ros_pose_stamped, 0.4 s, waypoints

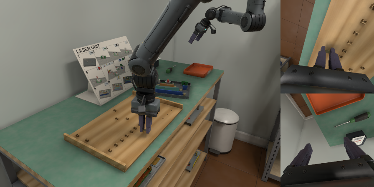R 397 -401 204, 48 -1 -88, 1 100 0, 94. L 140 477 41, 0 0 -100, 94 34 0, 15. Base. Camera -256 975 499, 58 -69 -44, -76 -64 0
right_pose: {position: {x: 0.3973, y: -0.4012, z: 0.2035}, orientation: {x: 0.005, y: 0.969, z: -0.003, w: 0.248}}
right_gripper: {position: 0.0940}
left_pose: {position: {x: 0.1399, y: 0.4768, z: 0.0413}, orientation: {x: 0.576, y: 0.817, z: 0.002, w: 0.001}}
left_gripper: {position: 0.0147}
base: {forward: 0.0000, left: 0.0000, turn_left: 0.000}

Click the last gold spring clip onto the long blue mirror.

right_pose: {position: {x: 0.3974, y: -0.4007, z: 0.2034}, orientation: {x: 0.005, y: 0.969, z: -0.002, w: 0.248}}
left_pose: {position: {x: 0.1656, y: 0.4455, z: 0.0775}, orientation: {x: 0.506, y: 0.863, z: 0.001, w: 0.001}}
left_gripper: {position: 0.0000}
